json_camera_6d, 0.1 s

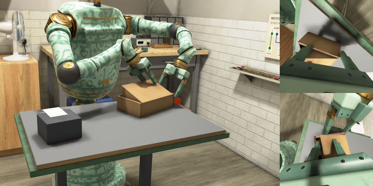R 50 -50 1406, 58 73 37, 68 -18 -71, 44. L 131 -9 1406, -44 90 2, 73 37 -58, 95. Base. Camera 453, 4 -96 -27
{"right": {"position": [0.050, -0.050, 1.406], "rotation": [0.450, -0.662, 0.600, 0.679, -0.183, -0.711], "gripper": 0.044}, "left": {"position": [0.131, -0.009, 1.406], "rotation": [0.528, 0.238, 0.815, 0.727, 0.370, -0.579], "gripper": 0.095}, "base": [0.000, 0.000, 0.000]}

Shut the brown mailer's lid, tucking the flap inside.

{"right": {"position": [0.038, -0.042, 1.419], "rotation": [0.464, -0.661, 0.590, 0.682, -0.159, -0.714], "gripper": 0.042}, "left": {"position": [0.130, 0.003, 1.410], "rotation": [0.547, 0.226, 0.806, 0.726, 0.350, -0.591], "gripper": 0.092}, "base": [0.000, 0.000, 0.000]}
